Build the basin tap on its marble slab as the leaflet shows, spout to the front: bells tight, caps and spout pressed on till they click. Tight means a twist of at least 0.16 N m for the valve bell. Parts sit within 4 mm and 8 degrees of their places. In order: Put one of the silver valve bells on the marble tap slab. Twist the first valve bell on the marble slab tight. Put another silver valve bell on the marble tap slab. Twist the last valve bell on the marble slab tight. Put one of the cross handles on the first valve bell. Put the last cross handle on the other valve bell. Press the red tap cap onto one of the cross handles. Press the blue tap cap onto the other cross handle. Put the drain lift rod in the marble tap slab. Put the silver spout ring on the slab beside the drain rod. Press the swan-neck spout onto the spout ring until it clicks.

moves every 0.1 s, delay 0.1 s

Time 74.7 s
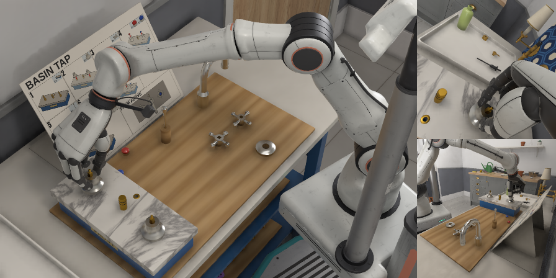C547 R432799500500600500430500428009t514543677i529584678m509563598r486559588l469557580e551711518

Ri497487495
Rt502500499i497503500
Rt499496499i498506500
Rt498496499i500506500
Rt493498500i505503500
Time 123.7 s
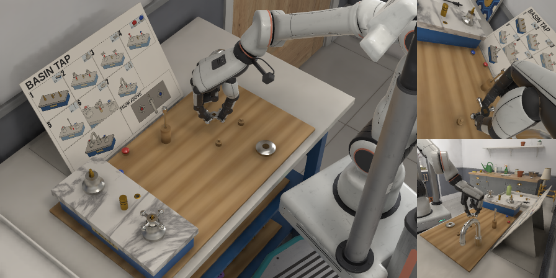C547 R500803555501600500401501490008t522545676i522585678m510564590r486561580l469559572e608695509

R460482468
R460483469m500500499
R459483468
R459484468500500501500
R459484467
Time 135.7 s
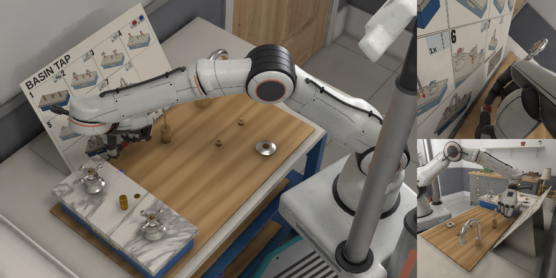C547 R446819544500600500545500589005t524547654i525583656m509564589r485560579l469560572e535726513

R497466486500485500500
R495465481500480500500
R494467478500477500500
R494472477500475500500
R494476475500473501500
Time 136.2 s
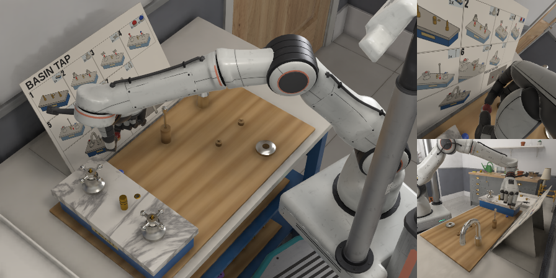C547 R442803534501600501508499600005t524547654i525583656m509564589r485560579l469560572e545716508

R494478476500474501500
R494478475499474501500
R494479476499474501500
R494482475499473501500
R493487476500473501500
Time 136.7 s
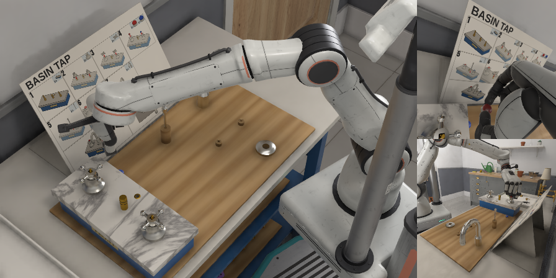C547 R439792521500600501459499591005t524547654i525583656m509564589r485560579l469560572e557707506

R493490476499474501500
R494491476499474501500
R494492477499474501500
R493493477499474501500
R494496479498477501500
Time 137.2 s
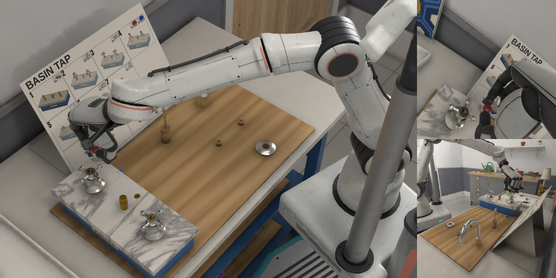C547 R434788508500600502421499561005t524547654i525583656m509564589r485560579l469560572e564703507

R495500483498481501500
R497506488498487501500
R499513493498492500500
R500512497499496500500
R501506500499499501500
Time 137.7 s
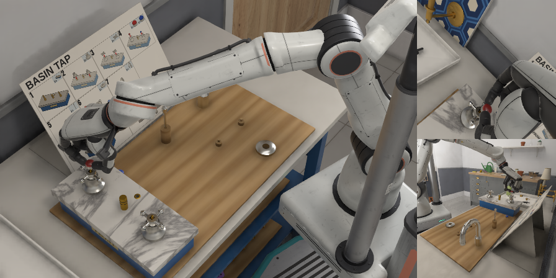C547 R432792502500600501409500541005t524547654i525583656m509564589r485560579l469560572e564703507

hold
hold
hold
R500500500
R498501501
R498502501
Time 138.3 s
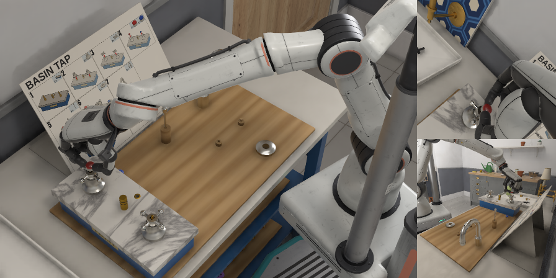C547 R432792501499600500409499541005t524547654i525583656m509564589r485560579l469560572e564703507

R500502501
R501502500
R501503500
R501504500
R501504501
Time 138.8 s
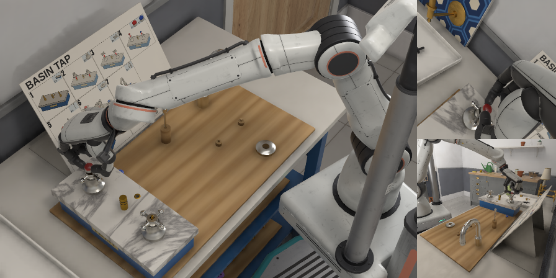C547 R432794502499600500409499541005t524547654i525583656m509564589r485560579l469560572e563704507

R501504501
hold
R501499500
hold
hold
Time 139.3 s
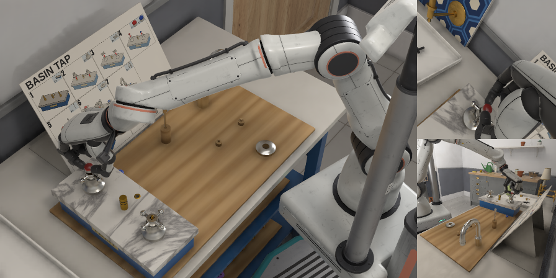C547 R431794502499600500409499541005t524547654i525583656m509564589r485560579l469560572e563704507

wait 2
R501500501
hold
R502500503
R501500502
hold
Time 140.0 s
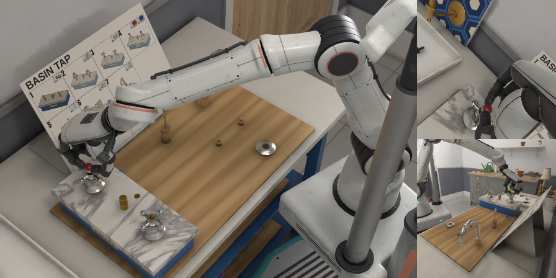C547 R432794502499600500409499541005t524547654i525583656m509564589r485560579l469560572e563704507

R500501499
R501501498
R502501498
R503501499
R503501500
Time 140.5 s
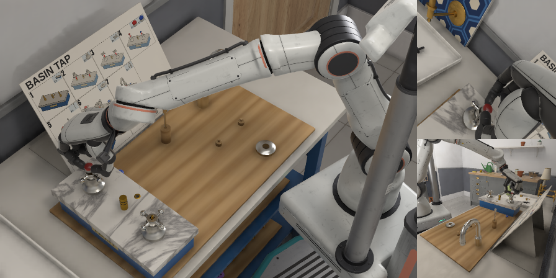C547 R432794502499600500409499541005t524547654i525583656m509564589r485560579l469560572e564704507

R503500502
R502498502
R501498502
R500498502
R499499501
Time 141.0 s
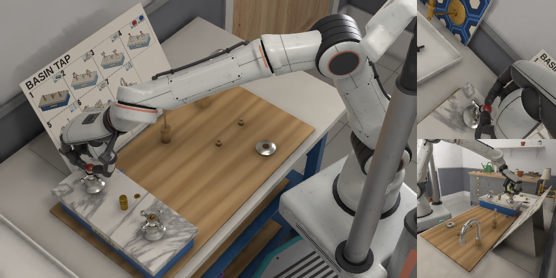C547 R432794502500600500409499541005t524547654i525583657m509564589r485560579l469560572e564703507

R499499501
hold
hold
hold
R500500500
R501500499
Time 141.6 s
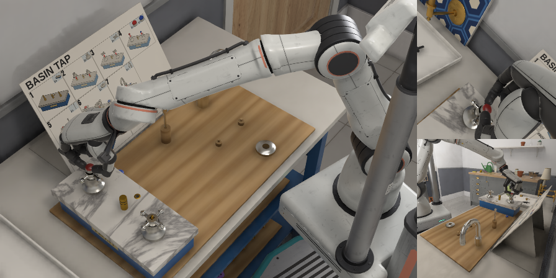C547 R432794502500600500409499541005t524547654i525583656m509564589r485560579l469560572e564704507

R501501499
R501501500
hold
hold
hold
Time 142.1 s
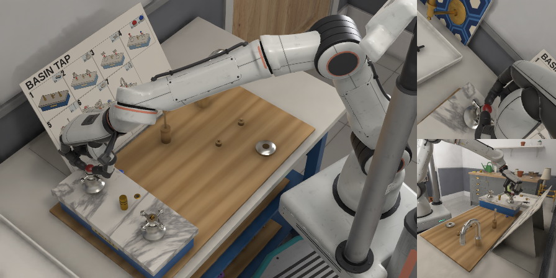C547 R432795502499600501409499541005t524547654i525583656m509564589r485560579l469560572e563704507

R501502500t502510496i502491495r500501500
R501503500i502490495
R501504500
R501505500
R501506500
R501506500
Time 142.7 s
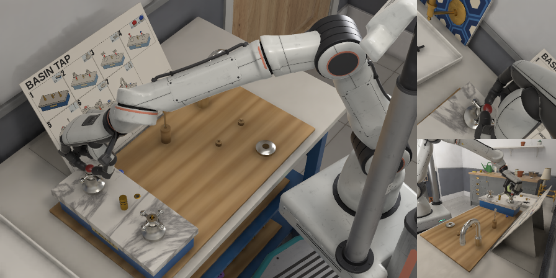C547 R432796502499600500409499541005t525547653i526583656m509564589r486561580l469560572e563704507

hold
hold
R501501500
R501497500
R501497500
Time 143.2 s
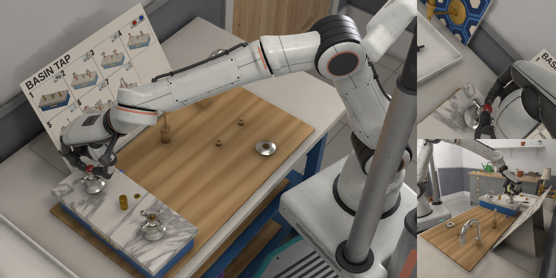C547 R432795502499600500409499541005t525546654i526582656m509564589r486561580l469560572e563704507

R501497500
hold
hold
R501498500500499500500t501508497i501493497
Rt500503499i500498499
Rt500499500i500501500
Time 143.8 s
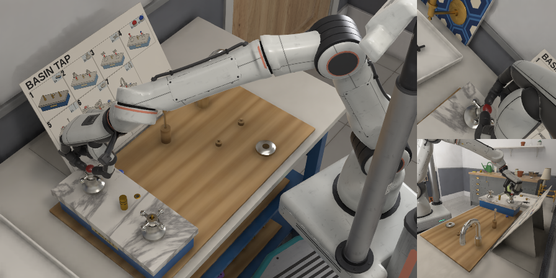C547 R432795502500600500408499540006t524546654i525584657m509564589r486561580l469560572e564704507

Rt500499500
Rt500498499i500501499
Rt500498499i500502499
R501499501t500494501i499507500m500499502r500499502l500499502
R501498501t500495500i499508500m500499508r500500505
R501492501t500498500i499505500m500497510r500498505l501497507
R502486502500501500500t500501500i500502500m500499510r500495506l502496506
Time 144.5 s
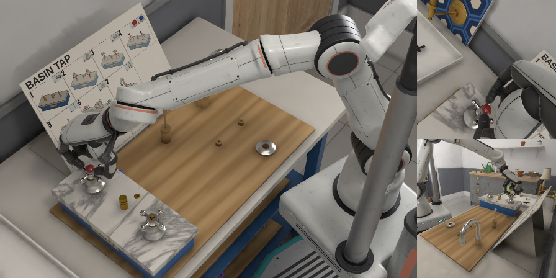C547 R432795502500600500409500540016t524540654i524592656m509562595r486560583l468559574e564703507

R506484509499504501500m500500508r500497506l501498507
R512488518497506501500r500498505l501500505
R517502527495508502500l500501504
R519516533495510503500m500500501r500500503l501500503
R520530534495511502500
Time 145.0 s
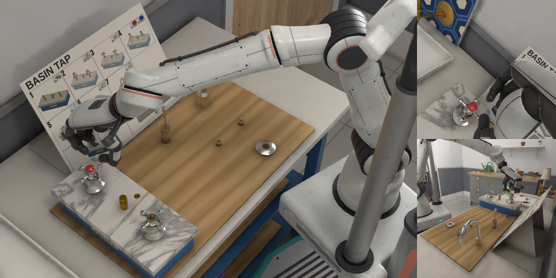C547 R437791511497600495413499549015t524541654i525593656m509562604r486556591l469556583e571700511

R519536531496510502500r500501502
R517540525497508502500
R514541520497507502500
R509540513r500500501
R504534505500502501500
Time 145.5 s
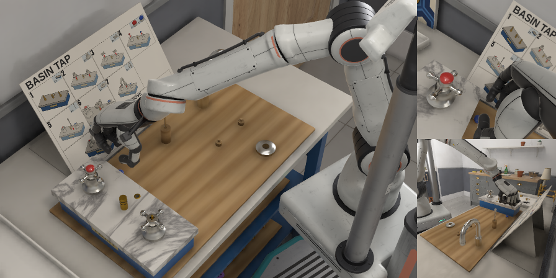C547 R445812524492599488422501562015t524541654i525593656m509561605r486557593l470556585e570701514

R502526501
R502519500
R501509500
hold
hold
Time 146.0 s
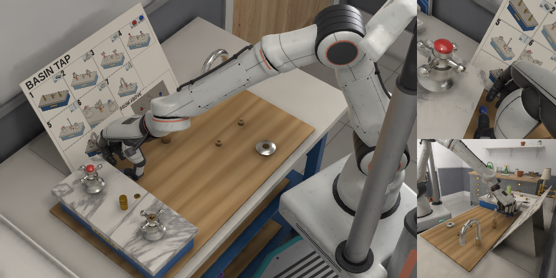C547 R445823525491599489422500563015t524541654i525593656m509561605r486557594l470556585e565702514

hold
R498503502
R495507504
R496511503
R499511501
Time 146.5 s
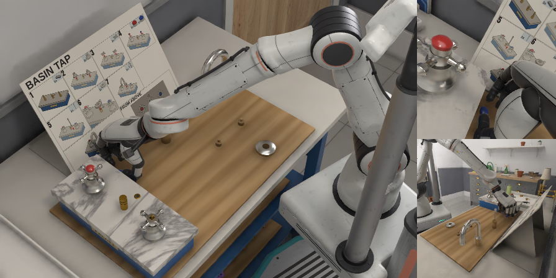C547 R443826526492599489422500563015t524541654i525593656m509561605r486557594l470556585e563704514

R501509501
R501506501
R501503500
hold
hold
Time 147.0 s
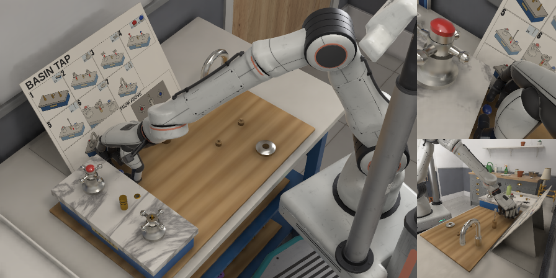C547 R443830526491599489422500563015t524541654i525593656m509561605r486557594l470556585e561705514

hold
Rt500505500i500496500
hold
Ri500495500
Rt500502500i501495500
Ri501495500
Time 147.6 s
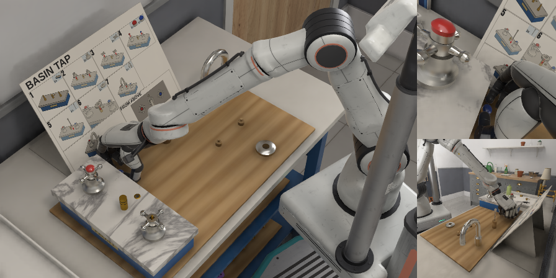C547 R443829526491599489422500563007t524546654i525587656m509561605r486557594l470556585e561705514

Rt500502500i501495500
Rt500499500i499500500
Rt500501499i500498499m500500499r500500499l500500499
Rt501505497i501495497m500500496r500500496l500500496
Rt501508497i502492496m500500495l501500496
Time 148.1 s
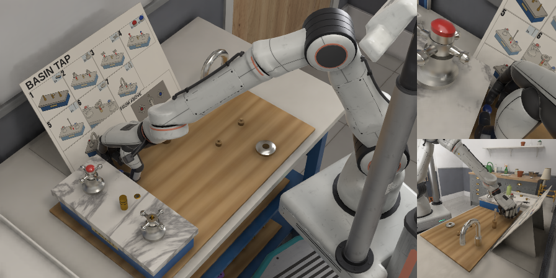C547 R443829526491599489422500563005t525547654i526584656m509562603r486557592l470556583e561705514

Rm500500495r500500496l501501496
Rt501508497i501493497m500500495r500500496l501501496
Ri501492497m500500496r500500496
Rm500500496r500501496l500501497
Rt500509497m500500496r500501496l500501497
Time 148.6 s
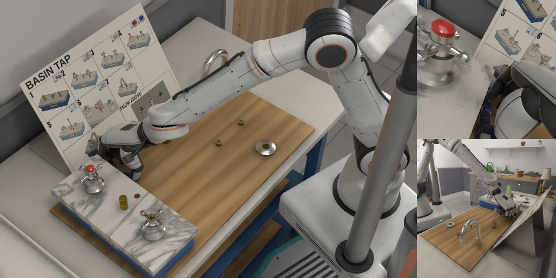C547 R443829526491599489422500563003t525548654i526583656m509562595r486557586l470557577e561705514

R501498501m500500496r500501496l500501497
R501494501m500501496r499501496l500501497
R501490500l500501497
R501488500i501491496m500502498r499502498l500501498
R501484500
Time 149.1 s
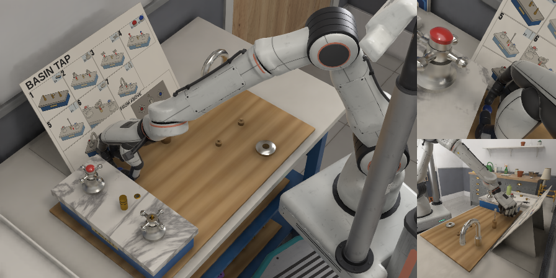C547 R443826526491599489422500563004t524548654i526583656m509563590r486558580l469559573e563704514

R501477500
R501468498500499500500m500500499r500502499
R503461495500498500500
R507457486500495500500
R513460473500492500500
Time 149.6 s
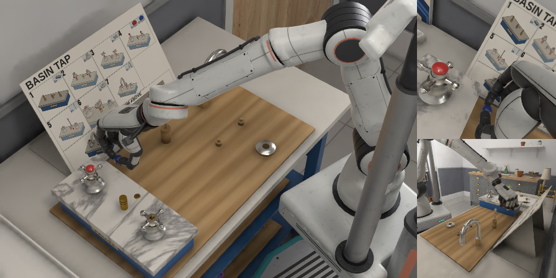C547 R445809523491599489420499560004t524548654i525583656m509564589r486561579l469559572e573700513

R518467463500489499500
R520472458500487499500
R521477456500486499500
R522480455499486499500
R522483454499486499500
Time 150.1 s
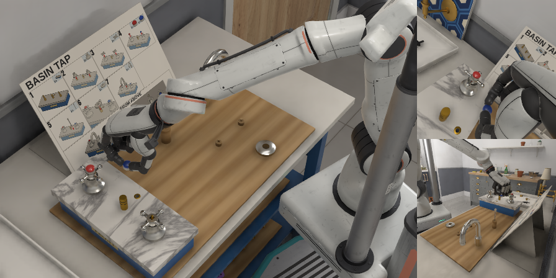C547 R455794501494599489409499541004t524548654i525583656m509564589r486561579l469559572e588696511

R522485453499485499500
R522487453499485499500
R522488454498485499500
R520492459498487499500
R518498465499489499500
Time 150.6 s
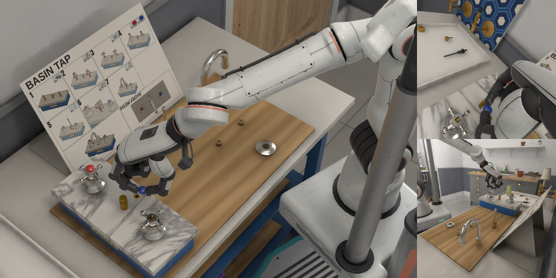C547 R466787477497599488401499516004t524548654i525583656m509564589r486561579l469559572e597695512

R513505474499492499500
R508512485499495499500
R504512493
R502507498499499500500
hold
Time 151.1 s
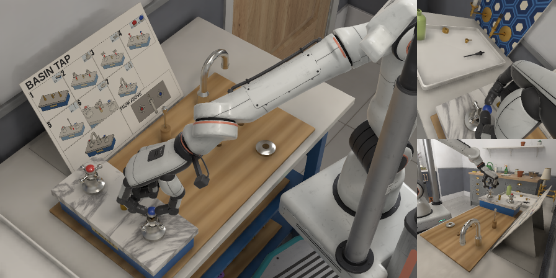C547 R470791469499599487400500508004t524548654i525583656m509564589r486561579l469559572e597695511

R501499501499500500500
hold
hold
R500500501
R500501500
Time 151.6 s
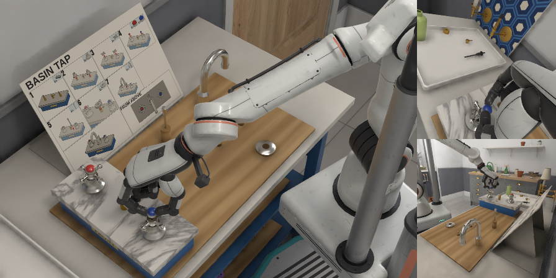C547 R470791469499599487400500508004t524548654i525583656m509564589r486561579l469559572e597695511

R500502500
R500503500
R501503501
R501503501
R501504501
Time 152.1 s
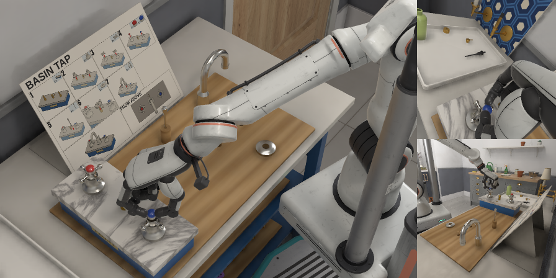C547 R470793469499599487400500508004t524548654i525583656m509564589r486561579l469559572e596695511

R501505501
R500499501
hold
hold
hold
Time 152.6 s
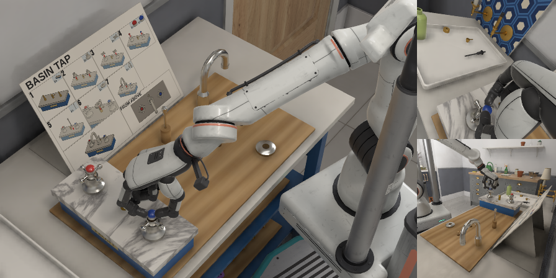C547 R470793469499599487400500508004t524547654i526583656m509564589r486561579l469559572e596695511

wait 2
R500499501
hold
R499500501
R499500500
R500499499
R501500499
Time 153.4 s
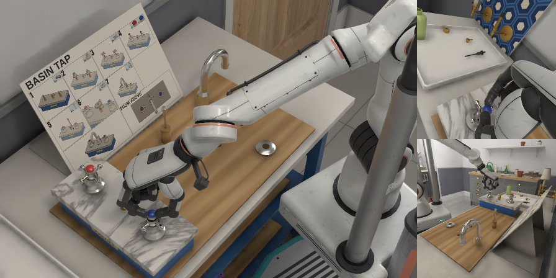C547 R470793469499599487400500508004t524547654i526582656m509564589r486561579l469559572e596695511

hold
R502500500
R503499501
Rt502508497i501494497
R501500502t502505498i501496498
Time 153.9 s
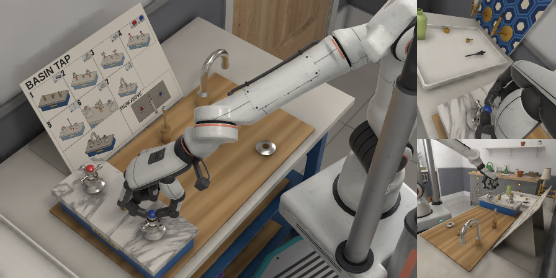C547 R470793469498599487400499508004t524548654i525583657m509564589r486561579l469559572e597695511

R500500503t501503498i500497498
R499500502
hold
Rt500504499
R500499501
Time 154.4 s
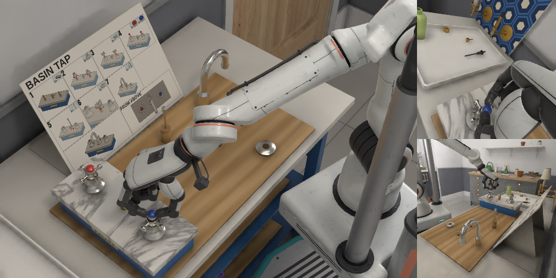C547 R470793469499599487400500508005t525547654i526582656m509564589r486561579l469559572e596695511

hold
Rt500506498i500496498
Rt500507497i501495498
R501500500t501508496i501494497
R501501499t501509496i501493497
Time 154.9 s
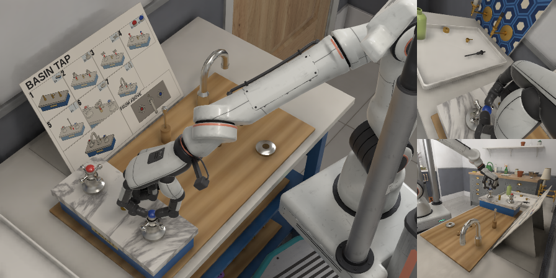C547 R470793469499599487400500508004t525547654i526582656m509564589r486561579l469559572e596695511

R501502500t501510496
R501502500t501508497i501494497
Rt501507497i501495497
R501502500501500500500t501508497i501494497
Rt501509497i501493497
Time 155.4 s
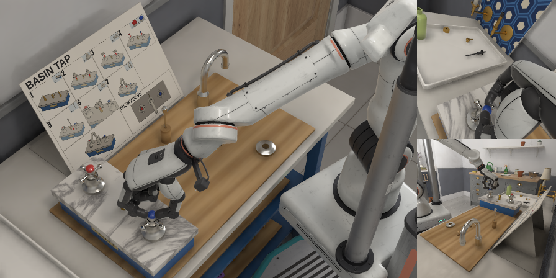C547 R470794469498599487400499508004t525547654i526582656m509564589r486561579l469559572e596695511

hold
R501499501t501509496
hold
hold
hold
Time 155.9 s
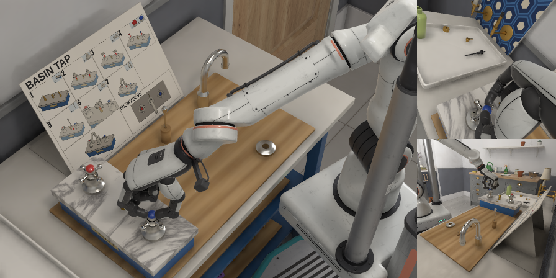C547 R470794469499599488400500508004t525548654i526583656m509564589r486561579l469559572e596695511

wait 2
R501503500t501507497i501494497
R501505500499499500500
R501506501
R501508501t501509497i501492497
R501508501t501510496i501492496
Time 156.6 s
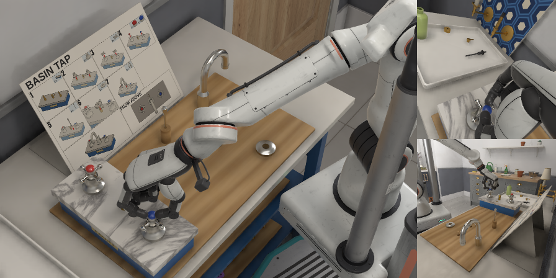C547 R470794469498599487400499507004t525547653i526582656m509564589r486561579l469559572e596695511

R501509500
Ri502491496
R501508500t501511497
R501504501
R501500500
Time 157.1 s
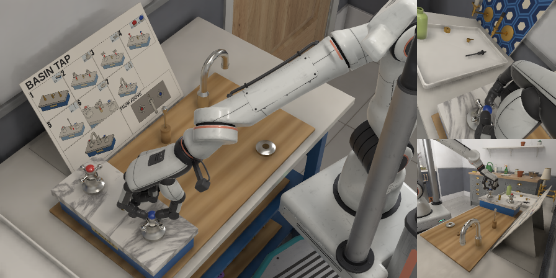C547 R470795469498599487400499507005t525547653i526583655m509564589r486561579l469559572e596695511

R501499500
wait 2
Rt501505498i501495497
Rt500500499i500499500
Rt500499500i500501500
Rt500498500i500502500
Rt500497501i500503500
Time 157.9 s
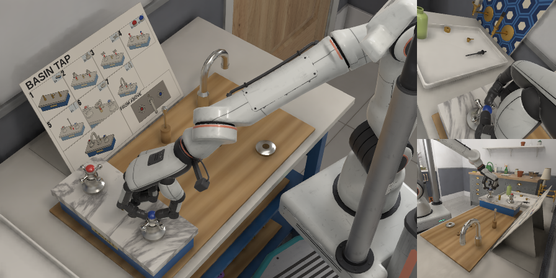C547 R470794469499599487400500507006t524547653i526584656m509564589r486561579l469559572e596695511

R501499501t500497500i499503500
Rt500494501i499507500m500499506r500500504l501498504
R500497501t500496501i499506500m500499508r500498505l500498504
R500491501m499501510r500497510l501496505
R501485504m499500509l501498507
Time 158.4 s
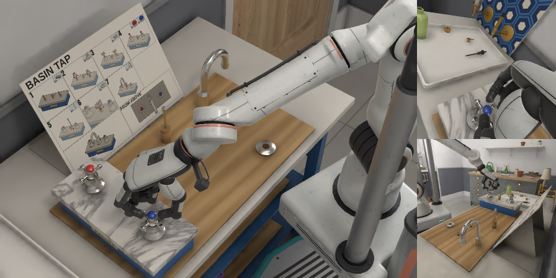C547 R470793469499599487400500507015t524541655i525592656m509563597r486558586l469556577e596695511

R501482515501500500500m500499507r500500505
R501483528m500500503r500500503l500501504
R502488541501500500500m500500502r500500503l500500502
R503494551502500500500m500500502l500500502
R502498554503500500500
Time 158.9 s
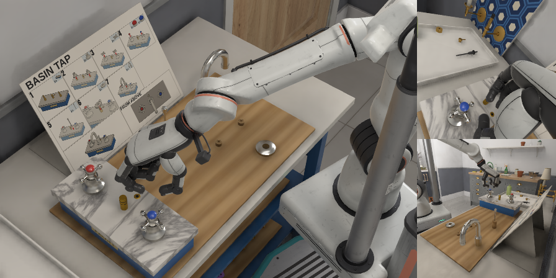C547 R471786486498599489400499507015t524541655i525592656m509562604r486558593l469555584e603694513

R502499555503500499500r500499501l501500501
R502500555503500499500
R502501555
R502502554503500500500
R503503556504500500500
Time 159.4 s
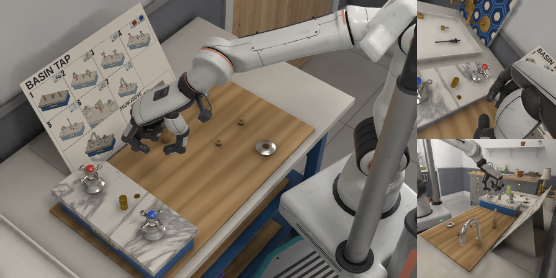C547 R471787515499600492400500506015t524541655i525592656m509562605r486557594l470555585e604694513

R503504555
R502504554503501499500
R502505554503501499500
R502506553504500500500
R503508548
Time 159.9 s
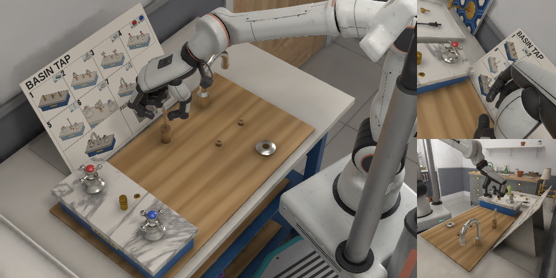C547 R472789545500600497400500506015t524541655i525592656m509562605r486557594l470555585e598695515

R502508539503500500500
R502511526
R501513515
R501509506
hold
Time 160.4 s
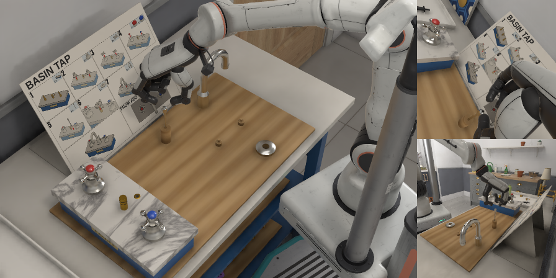C547 R472795558500600499400500506015t524541655i525592656m509562605r486557594l470555585e592695518

hold
hold
R501503499
R501508499501501500500
R501512499
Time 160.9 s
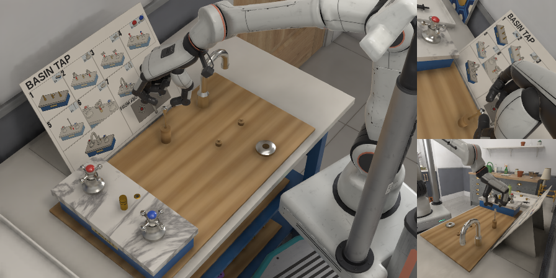C547 R472797558500600500400500507015t524541655i525592656m509562605r486557594l470555585e592695518

R501512500
R501510500
R501508500
R501504500
hold
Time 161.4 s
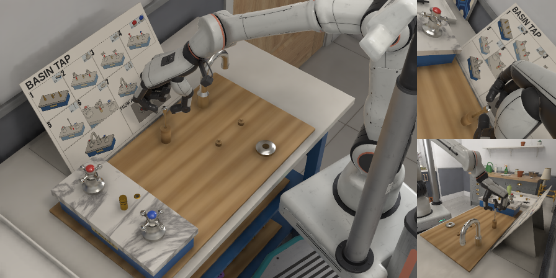C547 R472802558500600500400500507015t524541655i525592656m509562605r486557594l470555585e590696519

hold
Rt500503500i500497500
Rt500505500i500495500
Ri500495500
Rt500503500i500495500
Rt500502500i501495500
Rt500502500i501495500
